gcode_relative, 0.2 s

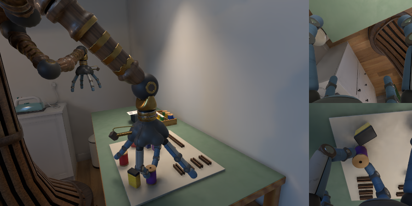R 260 -792 63, 0 0 -100, 94 34 0, 35, tips 0 -28 179, 142 0 161, 0 27 179, -145 0 158. L 447 139 252, 0 0 -100, 0 -100 0, 195, tips 0 110 179, 110 0 179, 0 -110 179, -110 0 179. Base. Camera -55 -1157 409, 67 70 -24, 71 -70 -5

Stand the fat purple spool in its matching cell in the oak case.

T1 G91 G1 X0.0 Y-0.3 Z12.3 A0.0 B0.0 C0.0 S19.3
T1 M100 (index) -6.1 0.0 5.1
T1 M100 (ring) 6.2 0.0 4.6
